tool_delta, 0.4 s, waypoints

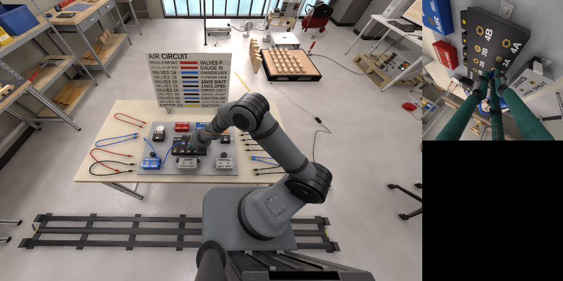R -129 746 435, -46 86 23, 76 51 -39, 15. Base. Head 0 57. Camera 816, 0 84 54, 100 0 0

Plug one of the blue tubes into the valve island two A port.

R500512511499500500485 B500500500
